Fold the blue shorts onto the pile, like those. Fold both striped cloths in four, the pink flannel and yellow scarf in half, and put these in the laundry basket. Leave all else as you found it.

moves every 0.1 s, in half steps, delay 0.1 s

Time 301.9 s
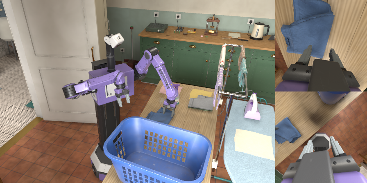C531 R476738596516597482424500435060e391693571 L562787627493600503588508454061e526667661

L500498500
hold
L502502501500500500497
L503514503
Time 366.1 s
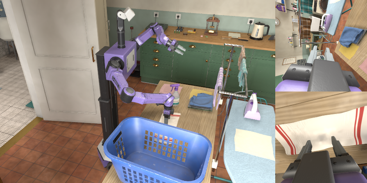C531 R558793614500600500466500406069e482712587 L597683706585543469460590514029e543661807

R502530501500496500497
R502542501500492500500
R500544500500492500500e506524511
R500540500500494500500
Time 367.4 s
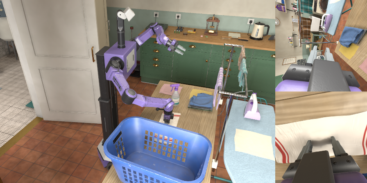C531 R558805614500600500471500404066e484717590 L597683707585543469460591514029e543661807

hold
R500502500500500500497
hold
hold
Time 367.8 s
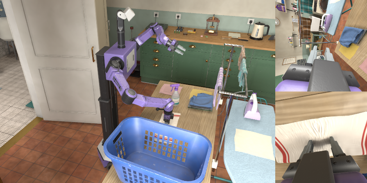C531 R558805614500600500471500404058e484717590 L597683707585543469460591514029e543661807

hold
R498502499500500500495
hold
R498502499500500500497
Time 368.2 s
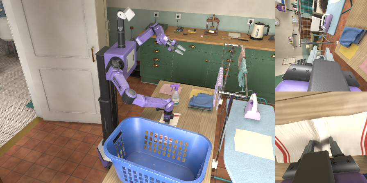C531 R558805614500600500471500404053e484717590 L597683707585543469460591514029e543661807

hold
hold
R500502500
R500502500500500500495
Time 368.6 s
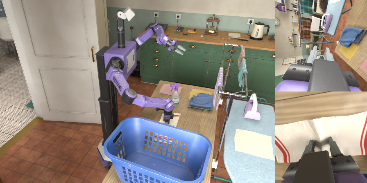C531 R558805614501600500471500404050e484717590 L597683707585543469460591514029e543661807

hold
R500502500500500500497
hold
hold
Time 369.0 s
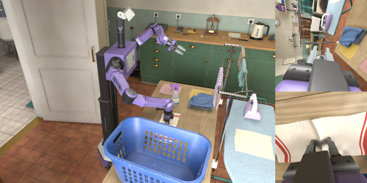C531 R558805614501600500471500404043e484717590 L597683707585543469460591514029e543661807

hold
R500502500500500500495
hold
R498502499500500500497
hold
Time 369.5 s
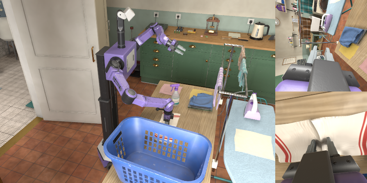C531 R558805614501600500471500404035e484717590 L597683707585543469460591514029e543661807

hold
hold
R500502500500500500495
hold
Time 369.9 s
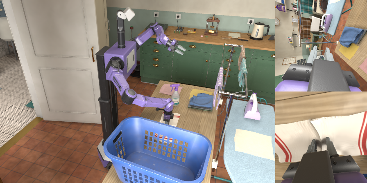C531 R558805614501600500471500404030e484717590 L597683707585543469460591514029e543661807

R500502500502500501497
hold
hold
hold
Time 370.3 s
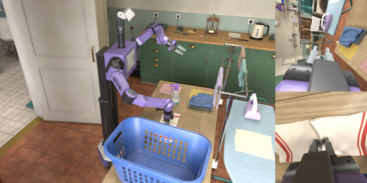C531 R558805614500600500471501404027e484717590 L597683707585543469460591514029e543661807

R500502500500500500495
hold
R500502500500500500497
hold
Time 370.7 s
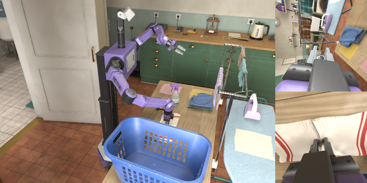C531 R558805614500600500471500404020e484717590 L597683707585543469460591514029e543661807

R500502500500500500495
hold
R499502502500500500497
hold
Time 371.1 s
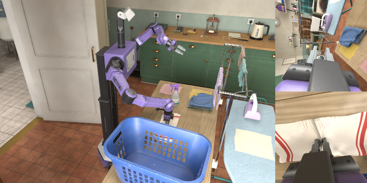C531 R558805614500600500471500404013e484717590 L597683707585543469460591514029e543661807

R499502502500500500496
hold
R500502500500500500497
hold
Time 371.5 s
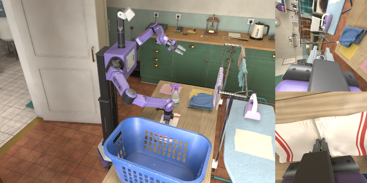C531 R558805614500600500472500404002e484717590 L597683707585543469460591514029e543661807

R500502500500500500506
hold
hold
hold
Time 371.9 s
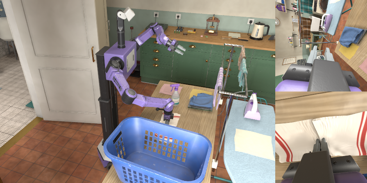C531 R558805614500600500472500404006e484717590 L597683707585543469460591514029e543661807

R498502499500502500497
hold
hold
hold
hold
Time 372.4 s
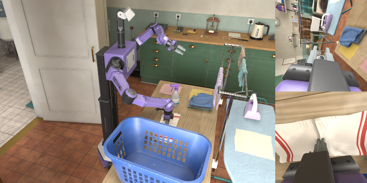C531 R558805614501600500471500404002e484717590 L597683707585543469460591514029e543661807

R500502500499500502497
hold
hold
R500502500500500500504
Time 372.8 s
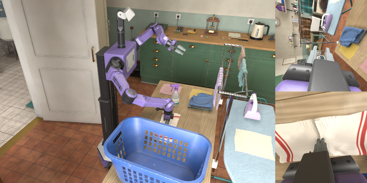C531 R558805614500600500471500404002e484717590 L597683707585543469460591514029e543661807

hold
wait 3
R498502499500500500510
R496502500
R493500501
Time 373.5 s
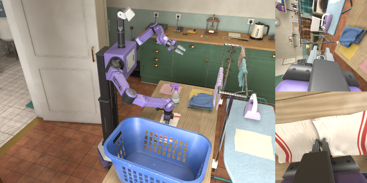C531 R558805614500600500471500404012e484717590 L597683707585543469460591514029e543661807

R493500501502500501507
R495500502
R495502502500500500508
R495502502
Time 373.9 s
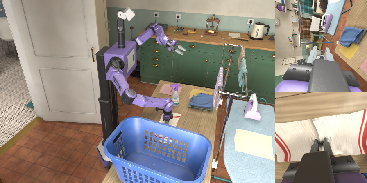C531 R557805614500600500471500404027e484717590 L597683706585543469460590514029e543661807

R495500502500500500507
R495500502
R495502502500500500507
R493502501
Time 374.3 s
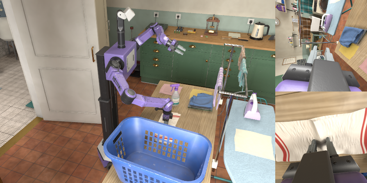C531 R556805615500600500471500404041e483717590 L597683707585543469460590514029e543661807

R493500501500500500508
hold
R497502503500500500505
R497502501
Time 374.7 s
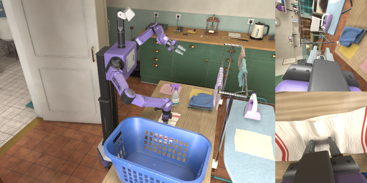C531 R555805615500600500471500404053e482716589 L597683707585543469460590514029e543661807

R497500501500500500504
R497500501
R497496501
R497488497
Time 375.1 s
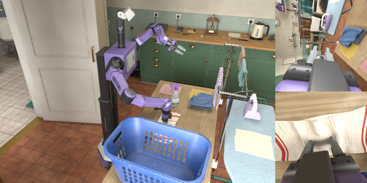C531 R555805615500600500471500404057e482716589 L597683707585543469460590514029e543661807

R497478492e490496493
R495462487
R494454484
R497464488
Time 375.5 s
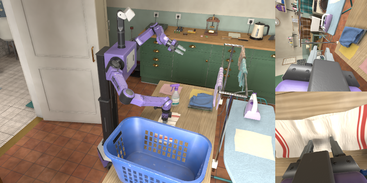C531 R554800613500600500471500404057e480715588 L598683706585543469460590514029e543661807

R499484493
hold
L502500501
hold
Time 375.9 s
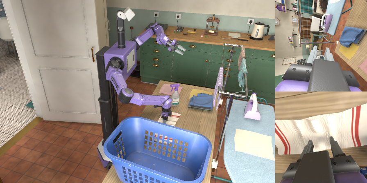C531 R554797612500600500471500404057e479713586 L598683706585543469460590514029e543661807

hold
Re512482499
Re517464497
Re521452497
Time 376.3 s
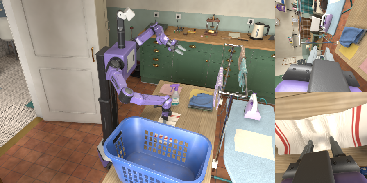C531 R554797612500600500471500404057e480710586 L597683707585543469460591514029e543661807

Re529446500
Re530444503
R500498500e528444506
Re531446510 Le503504499
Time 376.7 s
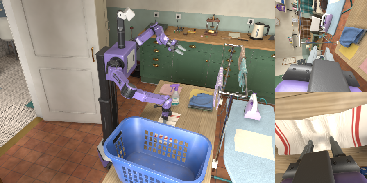C531 R554797612500600500471500404057e485700586 L598683707585543469460591514029e543661807

Re535444514
Re535444519 Le502510501
R500498500e537442524
Re539444529
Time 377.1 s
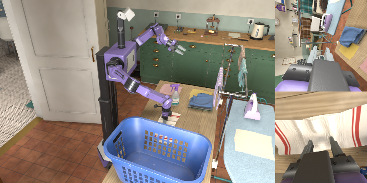C531 R554797612500600500471500404057e492689589 L598683707585543469460590514029e543662807

Re535452529
hold
hold
R498500499
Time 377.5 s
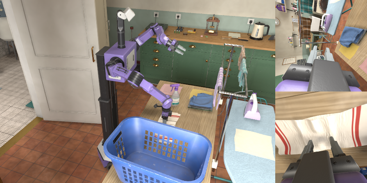C531 R554796612500600500471500404057e496683593 L598683707585543469460590514029e543662807

hold
hold
R504500506
R527500532
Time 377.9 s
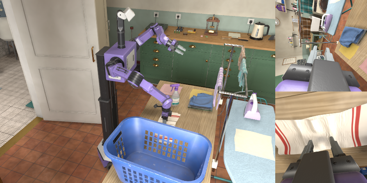C531 R554796612500600500471500404057e496683593 L598683706585543469460590514029e543662807

R553500562500502500496
R568500577500504500500
R567500579500506500496
R561498574e548520553
